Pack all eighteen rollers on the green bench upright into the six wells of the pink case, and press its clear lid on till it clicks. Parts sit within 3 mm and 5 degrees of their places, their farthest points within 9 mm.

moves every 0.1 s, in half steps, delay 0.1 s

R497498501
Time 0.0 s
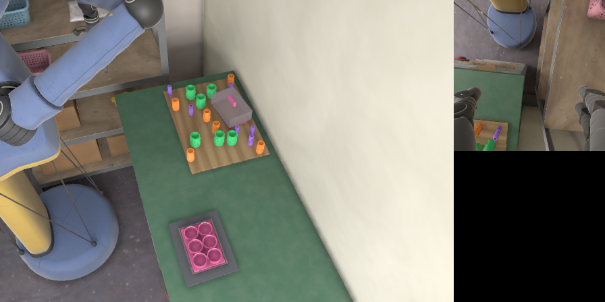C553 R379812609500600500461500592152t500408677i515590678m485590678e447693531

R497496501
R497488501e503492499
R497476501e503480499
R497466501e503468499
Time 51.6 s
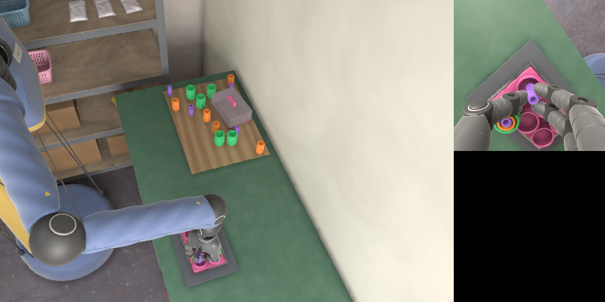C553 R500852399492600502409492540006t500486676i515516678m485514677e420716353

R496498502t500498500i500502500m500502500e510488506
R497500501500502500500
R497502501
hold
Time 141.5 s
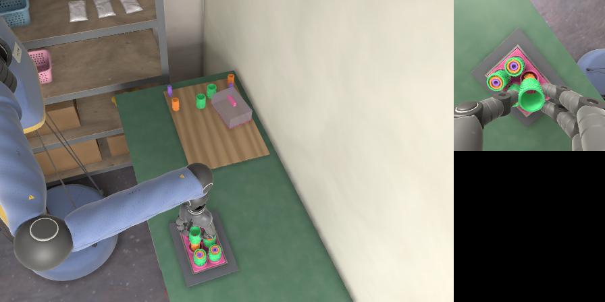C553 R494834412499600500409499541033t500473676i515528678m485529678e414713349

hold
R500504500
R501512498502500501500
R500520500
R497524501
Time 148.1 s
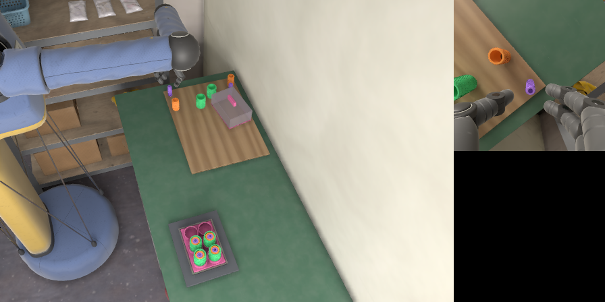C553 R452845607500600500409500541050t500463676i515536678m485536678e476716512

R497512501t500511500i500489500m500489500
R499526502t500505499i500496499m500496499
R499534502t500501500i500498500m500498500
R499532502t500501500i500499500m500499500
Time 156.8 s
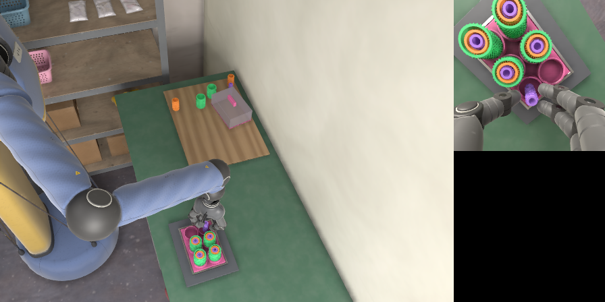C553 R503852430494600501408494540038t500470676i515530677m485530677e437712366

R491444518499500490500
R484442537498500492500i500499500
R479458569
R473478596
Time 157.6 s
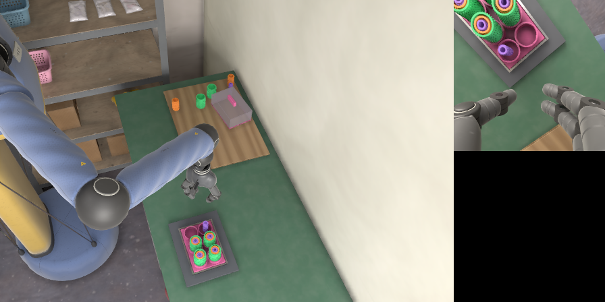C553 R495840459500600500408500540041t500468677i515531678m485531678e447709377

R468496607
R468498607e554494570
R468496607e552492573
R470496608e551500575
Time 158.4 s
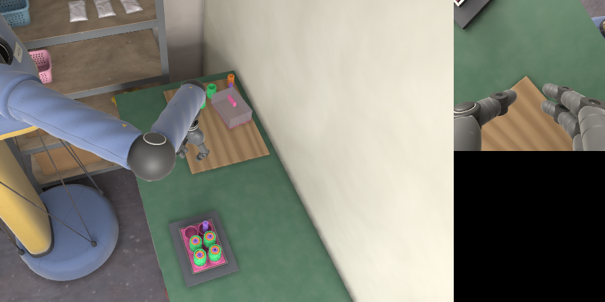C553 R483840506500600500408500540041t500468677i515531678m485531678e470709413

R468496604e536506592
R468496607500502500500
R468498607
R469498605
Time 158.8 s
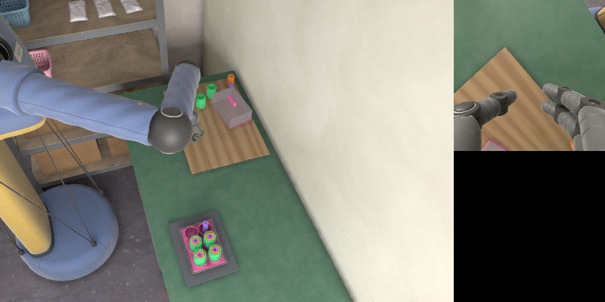C553 R476840529500600499409500541041t500468677i515531678m485531678e478710435

R469498605e521506597
R469496605e517504599
R468496607e514512597
R468498607e510514599
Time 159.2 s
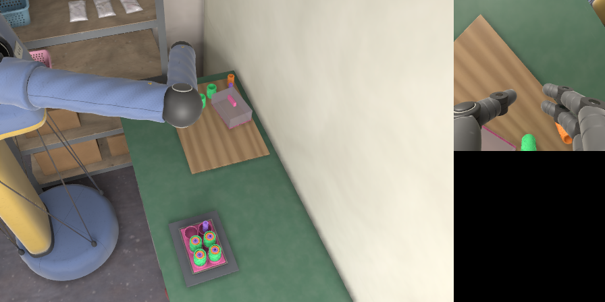C553 R470840553500600499409500541041t500468677i515531678m485531678e481712459

R469498605e505512601
R471498602e501512596
R471504590
R475508576
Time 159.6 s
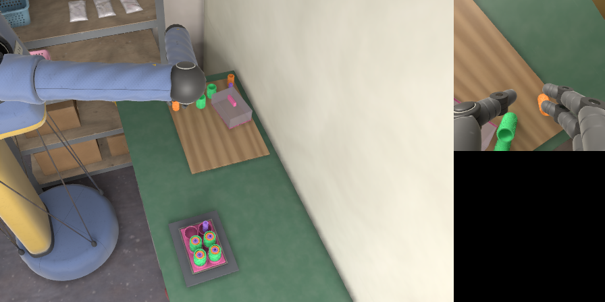C553 R464841575500600499409500541041t500468677i515531678m485531678e481714481

R483514555
R488520535e495518535
R492514516e497510517
hold
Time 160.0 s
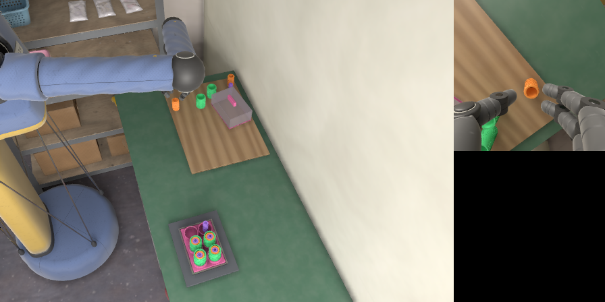C553 R461845586500600499409500541041t500468677i515531678m485531678e480717490

R497498501
hold
R499498502t500501500
R496512502501502498500t500504499i500498499m500497499
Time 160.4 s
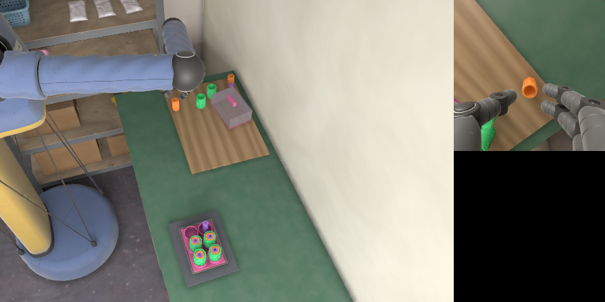C553 R461845586500600500409500541041t500468677i515531678m485531678e480717490

R496526502t500502500i500498500m500498500
R497534501t500504499i500497500m500497500
R497532501t500500501i500499500m500499500
R497522501t500499500
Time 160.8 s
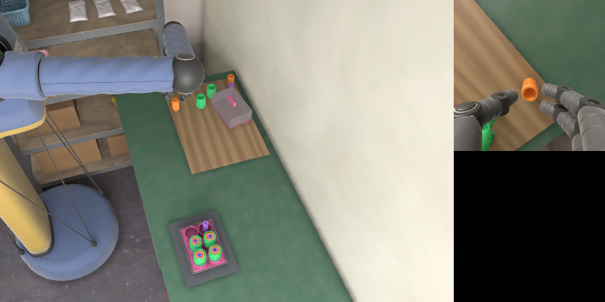C553 R461851586500600500409500542035t500471676i515529678m485528678e480722491

R497512501
hold
R496500500
hold
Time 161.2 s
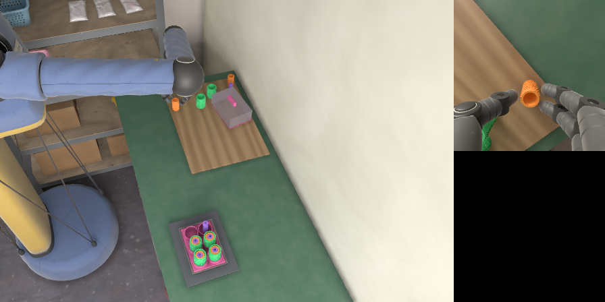C553 R461854586500600500409500542036t500470676i515529678m485528678e480723491

R497498501
Rt500504500i500497500m500496500
Ri500496500
Rt500505500m500496500
Rt500504500i500496500m500496500
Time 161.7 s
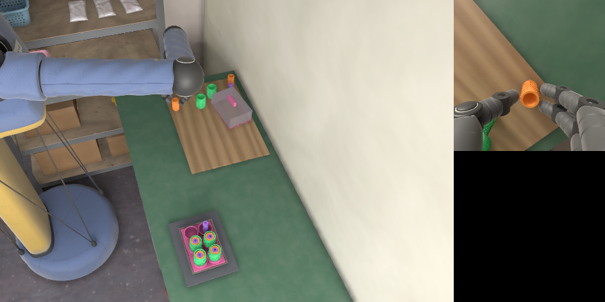C553 R461854586500600500409500542030t500473676i515526678m485525678e480723491

Rt500504500i500496500m500496500
Rt500504500m500496500
Rt500499500i500496500m500501500
Rt500504499i500498500m500497499
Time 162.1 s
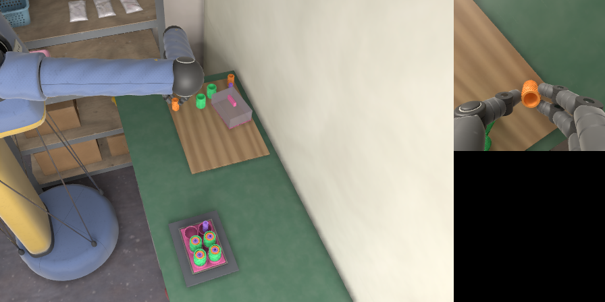C553 R461854586500600500409500542024t500476677i515523678m485522678e480723491

Rt500513495i500492497m500491497
Rt500520492i500487495m500485495
R498496499t500515494i500490496m500488496
R500482493i500489496
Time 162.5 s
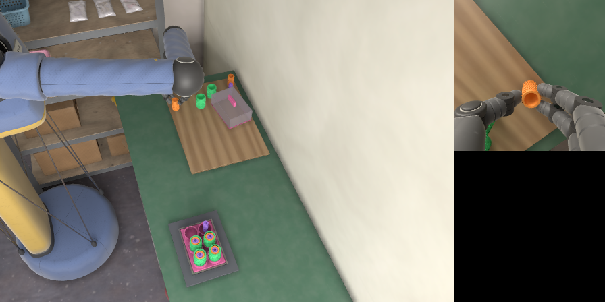C553 R461854586500600500409500542020t500478676i515521677m485521678e480723490

R503466479m500488496
R511464446t500515495e508474444
R520468416e509470415
R525474401t500516494i500488496m500487496
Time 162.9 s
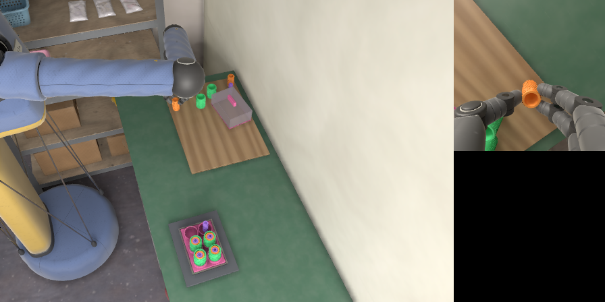C553 R463848578501600500409501542020t500478676i515521677m485521678e482717478

R526482394t500517493i500487495m500486495
R528484395t500518493i500486495m500485495
R525486396t500519492i500485495m500484494
R525486396t500520492
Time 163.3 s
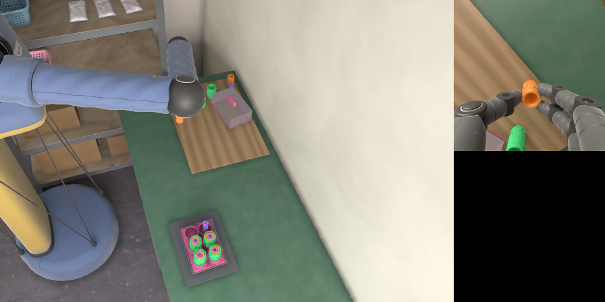C553 R470844554501600501409500541020t500479676i515521677m485521678e481714453

R525484396i500484494m500483494e484476395
R526484394e479476396
R525484393e473482397
R525486393
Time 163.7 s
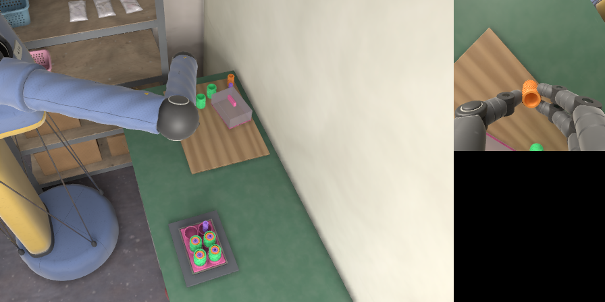C553 R476841530500600501409500542020t500479676i515521677m485521678e476710430

R526484394
R528484395
R526484394e456490403
R525484396e454486409
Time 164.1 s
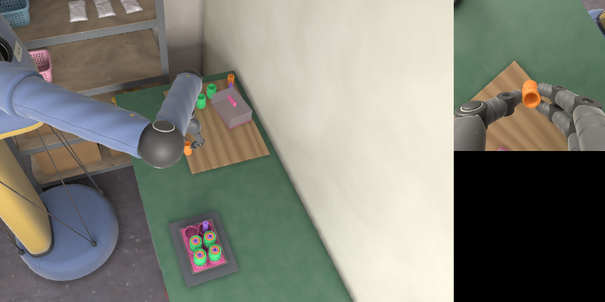C553 R482839507500600501409500541020t500479676i515521677m485521678e467708407

R525484396e450492412
R526486394e446498411
R526486394e445500418
R526484394e443498421
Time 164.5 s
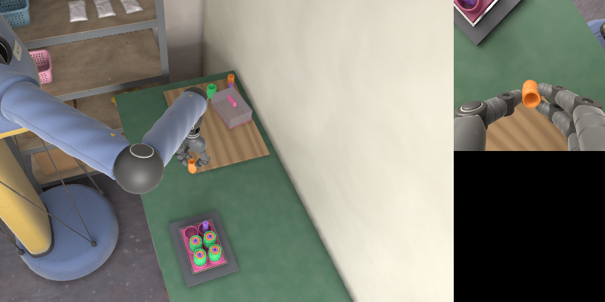C553 R488836483500600501409500541020t500479676i515521677m485521678e455706387

R525484396e442500425
R525484396e443506433
R525484396e444506438
R526484394e445502444
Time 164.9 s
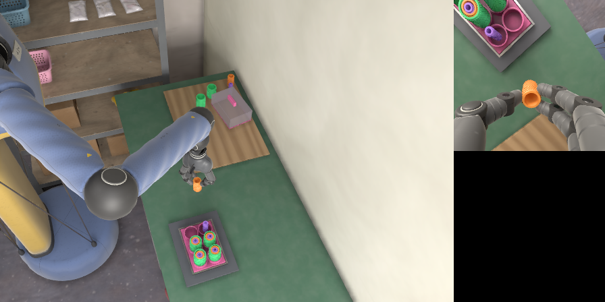C553 R495833459500600501409500541020t500479676i515521677m485521678e442707371

R526484399
R521492410
R519496423
R513508443
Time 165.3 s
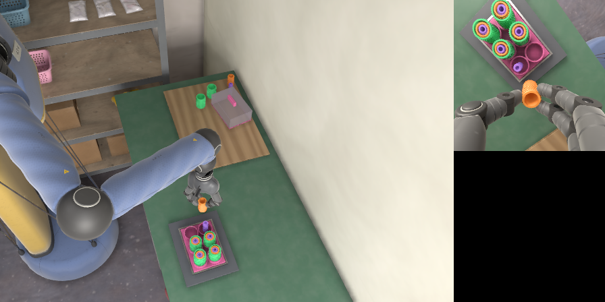C553 R500831438500600501409500541020t500479676i515521677m485521678e432708362

R508516463
R503510483
hold
hold
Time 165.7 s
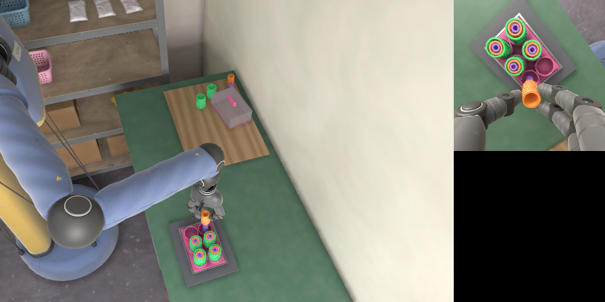C553 R503834430500600500409500541020t500479676i515521677m485521678e430709360

hold
hold
R499506502501500503500
R500514500502500504500
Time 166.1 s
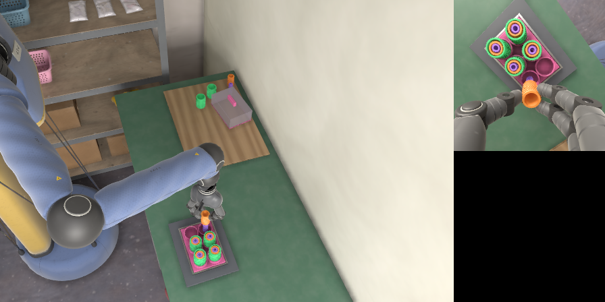C553 R502834430500600500409500542020t500479676i515521677m485521678e431709361

R500520500
R499522502
R496530502
R496536500500500500500e512504512
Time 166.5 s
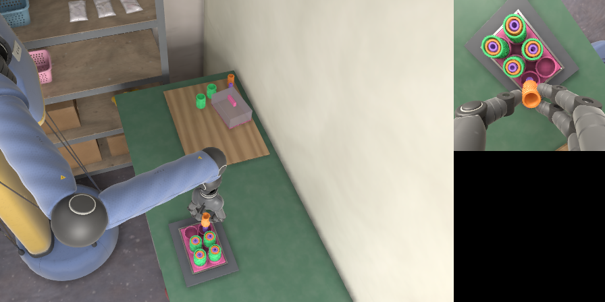C553 R503840430498600501409498541020t500479676i515521677m485521678e432710362

R497538501
R497536501
R496530500
R495522501
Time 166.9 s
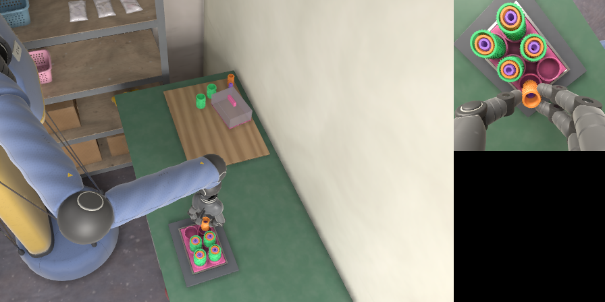C553 R503849430498600501409498542020t500479676i515521677m485521678e435712364

R496514502
R497508501
hold
hold
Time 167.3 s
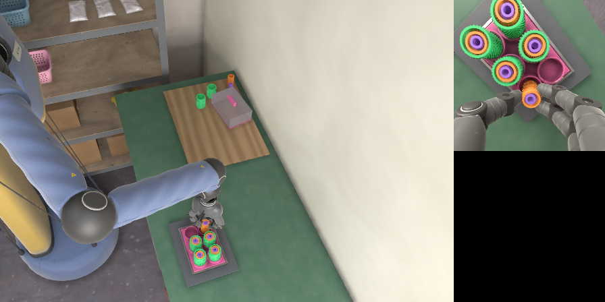C553 R503852430498600501409498541020t500479676i515521677m485521678e435712365

R497496501
hold
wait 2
R497498501500498500500t500512496i500490497m500490497
R497500501500496500500t500502499i500498499m500498499
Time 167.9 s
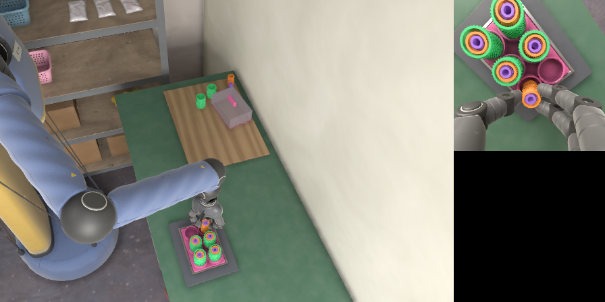C553 R503852430498600501409498541020t500479676i515521677m485521678e435712365

R497500501500500500500t500499500i500501500m500501500
Rt500498500i500502500m500502500
Rt500497500i500503500m500503500
R497494501500498500500t500494500i500506500m500506500
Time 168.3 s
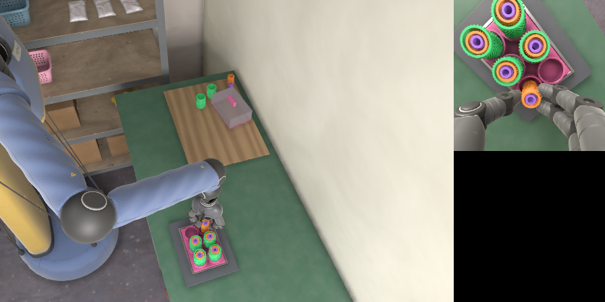C553 R503852430498600501409498541025t500476676i515523678m485523678e435713365

R496476502499498497500t500486500i500514500m500514500
R496458507i500511500m500512500
R494446525498500499500
R494444548497498498500
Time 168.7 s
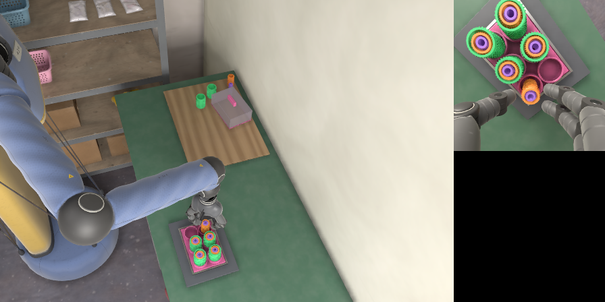C553 R502847431499600501408499540050t500463676i515535678m485536678e434711364

R493462578
R490482602500500500500e552488550
R488492612e561490562
R490496610e560494564
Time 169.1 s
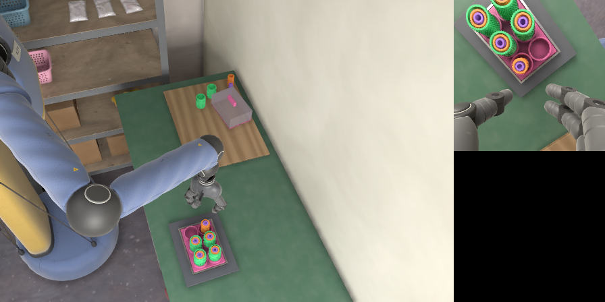C553 R501840449500600500408500540052t500462676i515536678m485537678e444708373

R488498609
R488496609
R488496609
R487496611500502500500e554502577
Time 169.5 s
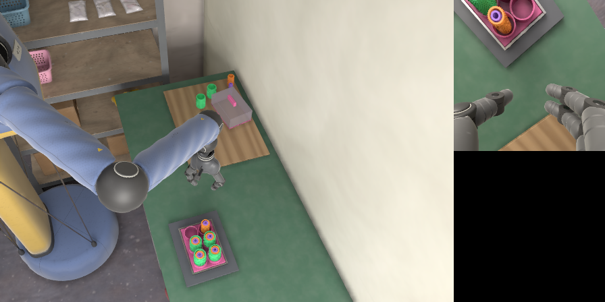C553 R499840473500600500408500540052t500462676i515536678m485537678e456708389

R487498611e554496581
R490498610
R490496610
R488500609
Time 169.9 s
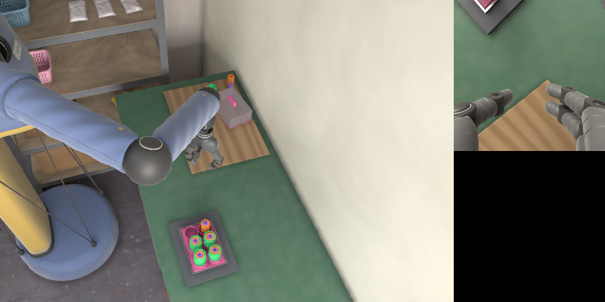C553 R497840498500600499409500541052t500462676i515536678m485537678e468708409

R488496609e538506588
R488496609e536502592
R488494609e532504594
R488496609e529510592
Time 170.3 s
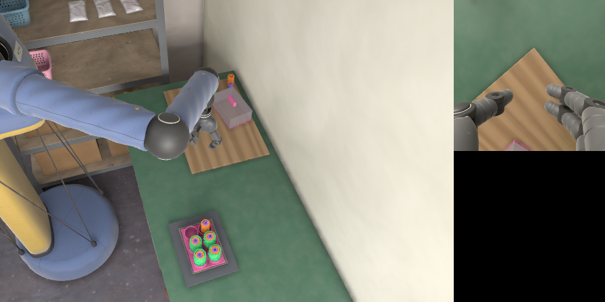C553 R495840522500600500409500541052t500462676i515536678m485537678e476709430

R488500609e525512594
R490498610e521512597
R490494610e518510597
R488498609e513514599
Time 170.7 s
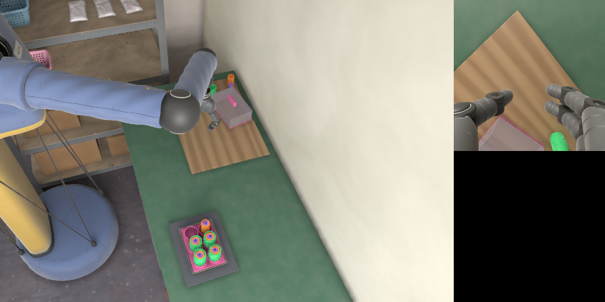C553 R493840546500600500409500541052t500462676i515536678m485537678e481711452

R488498609e509510601
R488498609e505514601
R489496608501502498500e499514598
R488500605e495514597
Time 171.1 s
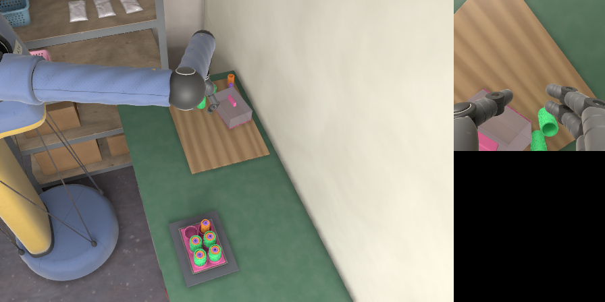C553 R491841571500600500409500541053t500462676i515536678m485537678e482713475

R490502594e493512589
R490510578
R494514557
R494518536
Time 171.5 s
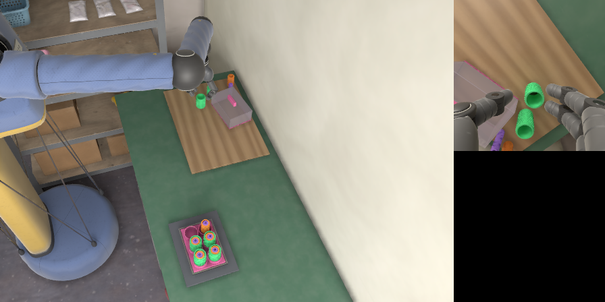C553 R490842590500600499409500541053t500462676i515536678m485537678e480715492

R494514517
hold
hold
hold
